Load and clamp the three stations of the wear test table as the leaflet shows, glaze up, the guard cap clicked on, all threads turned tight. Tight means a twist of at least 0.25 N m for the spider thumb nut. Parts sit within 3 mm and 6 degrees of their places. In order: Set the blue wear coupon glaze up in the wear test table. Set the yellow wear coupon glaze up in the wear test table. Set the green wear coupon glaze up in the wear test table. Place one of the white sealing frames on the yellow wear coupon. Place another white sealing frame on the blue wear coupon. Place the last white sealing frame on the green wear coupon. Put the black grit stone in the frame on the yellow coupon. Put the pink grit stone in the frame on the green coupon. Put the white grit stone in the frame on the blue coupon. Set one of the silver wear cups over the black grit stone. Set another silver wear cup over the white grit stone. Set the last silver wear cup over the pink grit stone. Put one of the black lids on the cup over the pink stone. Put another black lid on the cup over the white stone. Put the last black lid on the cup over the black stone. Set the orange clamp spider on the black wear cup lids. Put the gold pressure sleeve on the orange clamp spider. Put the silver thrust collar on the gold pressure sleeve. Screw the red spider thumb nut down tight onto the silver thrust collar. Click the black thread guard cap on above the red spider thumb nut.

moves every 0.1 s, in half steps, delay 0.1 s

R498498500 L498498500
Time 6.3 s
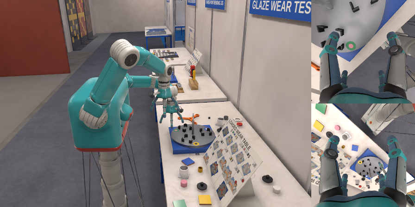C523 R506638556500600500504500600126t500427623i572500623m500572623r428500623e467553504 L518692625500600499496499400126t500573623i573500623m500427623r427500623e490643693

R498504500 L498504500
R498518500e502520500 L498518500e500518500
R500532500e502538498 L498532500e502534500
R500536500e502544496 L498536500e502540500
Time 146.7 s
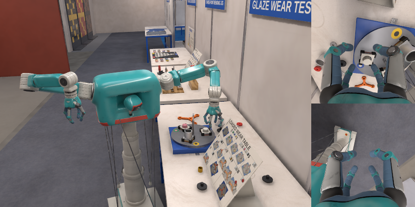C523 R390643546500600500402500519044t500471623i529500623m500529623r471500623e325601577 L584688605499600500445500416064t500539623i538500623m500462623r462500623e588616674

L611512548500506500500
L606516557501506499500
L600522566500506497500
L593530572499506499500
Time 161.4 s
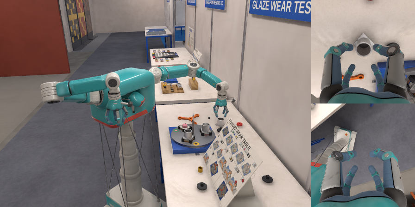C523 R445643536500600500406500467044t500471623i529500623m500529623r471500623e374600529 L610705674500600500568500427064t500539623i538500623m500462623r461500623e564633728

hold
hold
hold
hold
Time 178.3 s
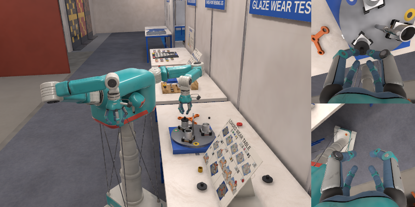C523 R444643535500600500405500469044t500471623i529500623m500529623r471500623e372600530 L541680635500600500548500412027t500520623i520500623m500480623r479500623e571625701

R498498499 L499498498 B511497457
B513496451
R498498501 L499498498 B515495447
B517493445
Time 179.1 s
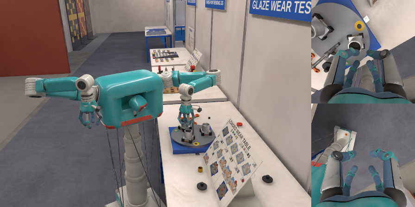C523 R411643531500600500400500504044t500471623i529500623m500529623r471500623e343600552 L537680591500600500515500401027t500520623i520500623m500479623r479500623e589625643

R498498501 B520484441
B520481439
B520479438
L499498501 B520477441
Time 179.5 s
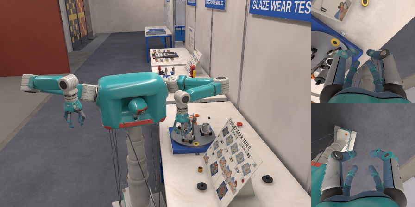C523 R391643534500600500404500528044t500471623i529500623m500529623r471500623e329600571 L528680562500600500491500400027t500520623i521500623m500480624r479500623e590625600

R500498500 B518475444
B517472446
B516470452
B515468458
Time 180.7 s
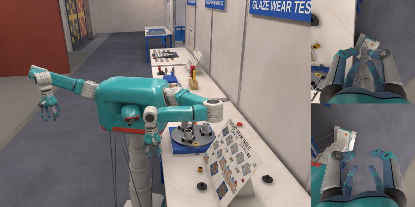C523 R355643554500600500429500570044t500471623i529500623m500529623r471500623e318600616 L488680514500600500444500417027t500520623i521500623m500480624r479500623e561625518

hold
hold
hold
R499498502
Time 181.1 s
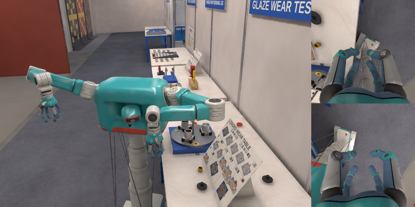C523 R357643551500600500426500568044t500471623i529500623m500529623r471500623e318600611 L491680515500600500447500415027t500520623i521500623m500480624r479500623e564625521

hold
hold
hold
hold
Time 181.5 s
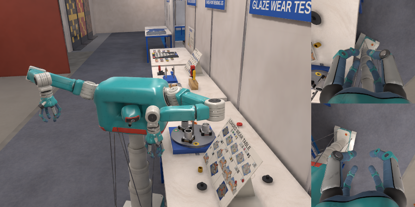C523 R356643551500600500427500568044t500471623i529500623m500529623r471500623e318600612 L491680515500600500447500415027t500520623i521500623m500480624r479500623e563625521

hold
L504466501t500502500i502500500m500498500r498500500 B500500500
L508430500
L523400506r499500500
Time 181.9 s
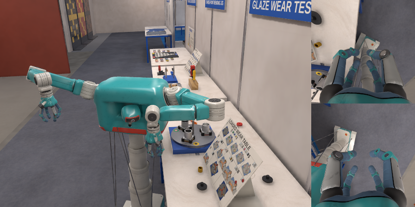C523 R356643552500600501427500569044t500471623i529500623m500529623r471500623e318600614 L491677515500600500446500416028t500521623i521500623m500479624r479500623e563624521

R505498495500498500500 L549390503500498500500
R507498489 L573394499
R502496501 L589402502
R497496510 L598418505
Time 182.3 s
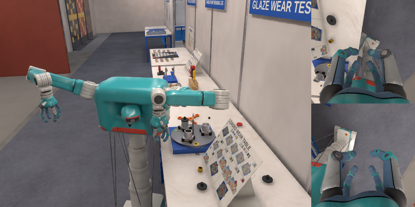C523 R357643550500600501426500568044t500471623i529500623m500529623r471500623e318600612 L501655515499600500447500415031t500522623i522500623m500478624r478500623e572613529

R497498510 L608436501
L619454496
R499498502500502500500 L626464496
L627476500501502498500
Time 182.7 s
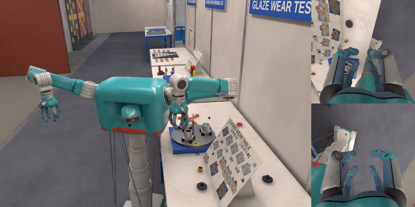C523 R356643551500600500426500568044t500471623i529500623m500529623r471500623e318600612 L524641515499600499447499415031t500522623i522500623m500478624r478500623e586608548

L630484503
L630492501501500498500
L631500500
L631508500e510494569
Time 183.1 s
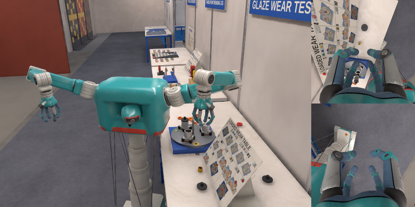C523 R356643552500600500427500568044t500471623i529500623m500529623r471500623e318600612 L552638514499600500447499415031t500522623i522500623m500478624r478500623e595605570

L629512499
L629518499500500500500
L629526501
L625534500
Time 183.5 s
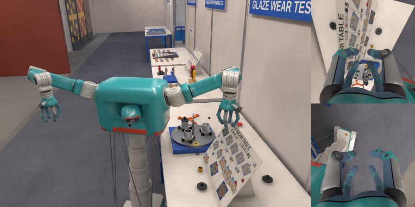C523 R356643552500600500427500568044t500471623i529500623m500529623r471500623e318600612 L581641514499600500447499415031t500522623i523500623m500478624r478500623e596604583

L623542499501502498500
L616554500
L613564499500500500500
L600578499
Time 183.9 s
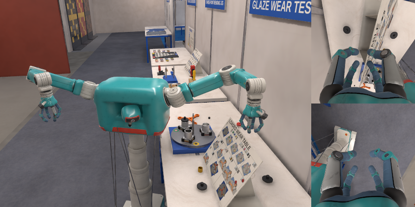C523 R356643552500600500427500568044t500471623i529500623m500529623r471500623e318600612 L608651514500600500447500415031t500522623i523500623m500478624r478500623e596604585

L587592500
L566606500
L548616499
L529624500
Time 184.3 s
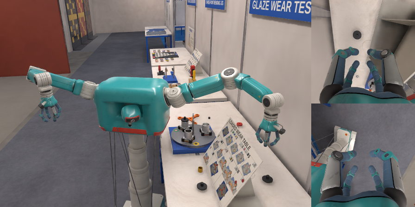C523 R356643552500600500427500568044t500471623i529500623m500529623r471500623e318600612 L627671513499600500447500415031t500522623i523500623m500478624r478500623e597607578

L516624500
L508614502
L502598501
L500572500500502500500
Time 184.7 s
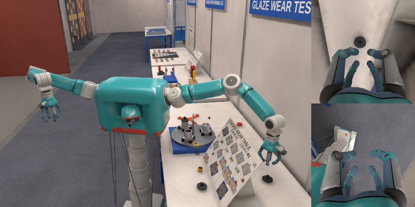C523 R356643552500600500427500568044t500471623i529500623m500529623r471500623e318600612 L632698513500600500447500415031t500522623i523500623m500478624r478500623e597613569

L499548502
L501522502
L499504502
hold
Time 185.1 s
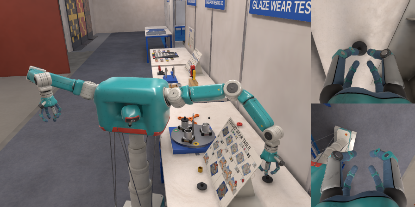C523 R356643552500600500427500568044t500471623i529500623m500529623r471500623e318600612 L632709513500600500446500416031t500522623i523500623m500478624r478500623e597618564

hold
L500498500
hold
L502502501
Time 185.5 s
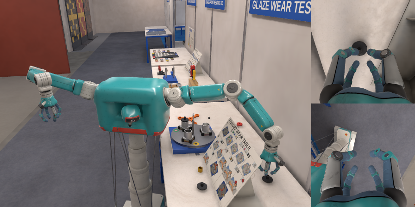C523 R356643552500600500427500568044t500471623i529500623m500529623r471500623e318600612 L632710513500600500446500416031t500522623i523500623m500478624r478500623e597618564

L507510504
L511518505
L515522506
L512524508e497514482
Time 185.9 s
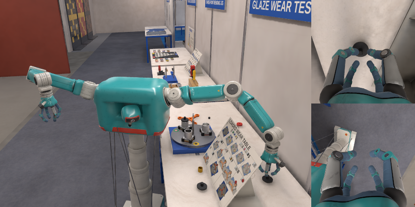C523 R356643552500600500427500568044t500471623i529500623m500529623r471500623e318600612 L633712514500600500446500416031t500522623i523500623m500478624r478500623e597620563

L507526506
L502522501
L501518502
L500512500t500495500i495500500m500506500r505500500
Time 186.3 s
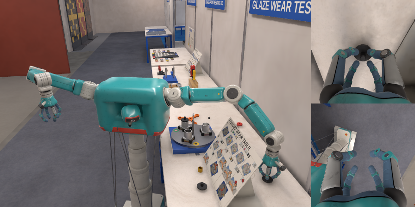C523 R356643552500600500427500568044t500471623i529500623m500529623r471500623e318600612 L635718515500600500446500416031t500522623i523500623m500478624r478500623e596623560

L500508500
Li495500500
L499500502t500496498i494500497m500507497r506500497
Lt500491496i487500494m500514493r513500494
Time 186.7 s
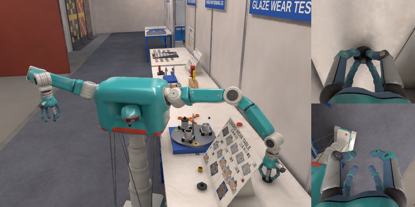C523 R356643552500600500427500568044t500471623i529500623m500529623r471500623e318600612 L635720515500600500446500416022t500518623i518500623m500483624r482500623e596624559

Lt500487493i481500490m500519489r518500490
Lr515500492
Li486500493m500514492
Li487500493
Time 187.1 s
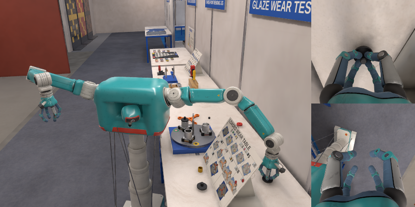C523 R356643552500600500427500568044t500471623i529500623m500529623r471500623e318600612 L635720515500600500446500416011t500513621i512500620m500489620r488500620e596624559

hold
hold
L500466500
L500432500
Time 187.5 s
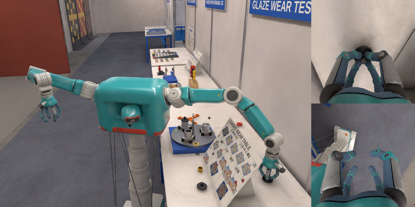C523 R356643552500600500427500568044t500471623i529500623m500529623r471500623e318600612 L635720515500600500446500416011t500513621i512500621m500489620r488500620e596624559

L499402502
L498386501
L496376501
L490374499
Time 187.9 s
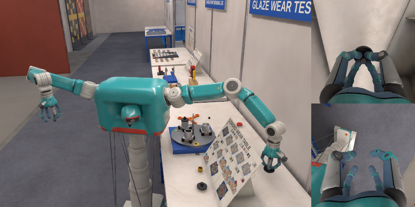C523 R356643552500600500427500568044t500471623i529500623m500529623r471500623e318600612 L635701515500600500446500416011t500513621i512500621m500489620r488500620e597615567

L479374500
L467376499
L451382499
L436392499500498500500
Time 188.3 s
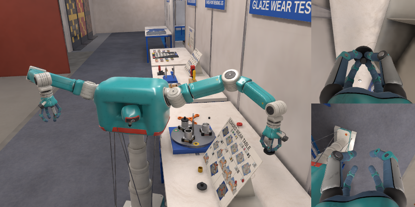C523 R356643552500600500427500568044t500471623i529500623m500529623r471500623e318600612 L630674514500600500446500416011t500513621i512500621m500489620r488500620e597608578

L419404498
L407416497e500494523
L397428496i486500492m500513493
L389438496
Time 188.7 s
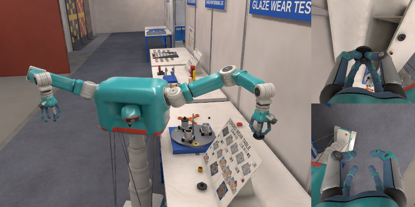C523 R356643552500600500427500568044t500471623i529500623m500529623r471500623e318600612 L613653514500600500447500415011t500513621i512500621m500489620r488500620e596604585

L385450497500500500500
L381458495
L378466497
L376476496
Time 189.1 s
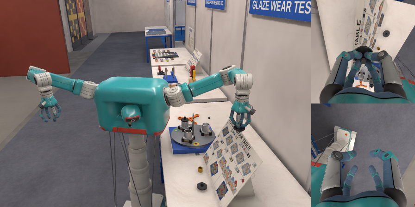C523 R356643552500600500427500568044t500471623i529500623m500529623r471500623e318600612 L588642513501600500447500415011t500513621i512500621m500489621r488500620e596603584

L374486496
L374496496
L376510496
L377522494
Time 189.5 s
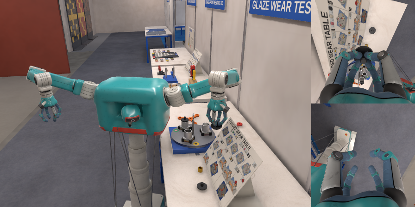C523 R356643552500600500427500568044t500471623i529500623m500529623r471500623e318600612 L561639512500600500447500415011t500513621i512500621m500489621r488500620e595605573

L383538496
L389554496e474516422
L401572497498500501500
L415582499
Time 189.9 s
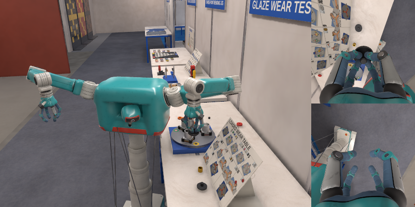C523 R356643552500600500427500568044t500471623i529500623m500529623r471500623e318600612 L535647511500600501447501415011t500513621i512500621m500489621r488500620e590609555

L437586501
L456580500
L473562501
L485542502
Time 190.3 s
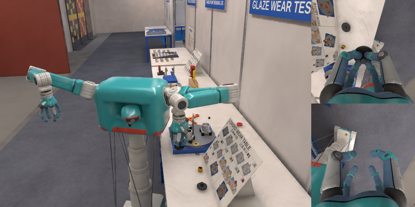C523 R356643552500600500427500568044t500471623i529500623m500529623r471500623e318600612 L520666511500600500447500415011t500513621i512500621m500489621r488500620e585615543

L493522502
hold
hold
hold
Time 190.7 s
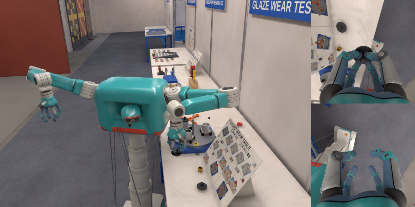C523 R356643552500600500427500568044t500471623i529500623m500529623r471500623e318600612 L518672511500600500447500415011t500513621i512500621m500489621r488500620e584618541

hold
hold
B499500504
B497500511
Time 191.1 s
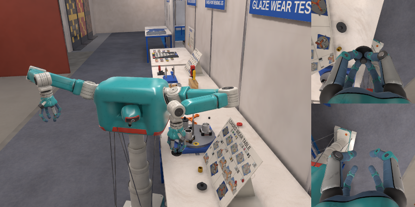C523 R356643552500600500427500568044t500471623i529500623m500529623r471500623e318600612 L518672511500600500447500415011t500513621i512500621m500489621r488500620e584618541

B496500521
L503496505 B494500530
R501496503 B492501538
R502496501 L501498503 B490502545
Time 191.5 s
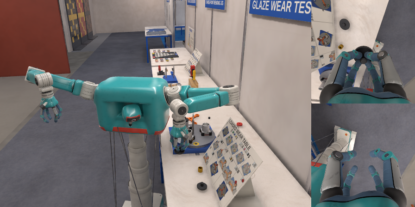C523 R359643549500600500424500565044t500471623i529500623m500529623r471500623e318600607 L523672516500600500451500413011t500513621i512500621m500489621r488500620e587618549

R501498498 B489503552
B488504560
R502498501 B486505568
R502498501500498500500 L501496503 B485507577
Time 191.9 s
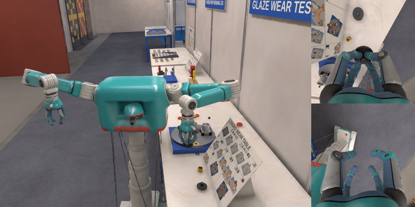C523 R369643541500600500416500554044t500471623i529500623m500529623r471500623e320600593 L535672530500600500463500407011t500513621i512500621m500489621r488500620e595618571

B484508586
L502498501 B483509594
L502498501 B482510600
B482512604
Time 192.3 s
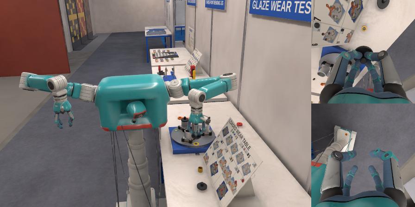C523 R383643532500600500407500537044t500471623i529500623m500529623r471500623e325600575 L548672552500600500480500402011t500513621i512500621m500489621r488500620e600618604

B481514608
B482516612
R501498501 L501498501500498500500 B482517612
B483519611
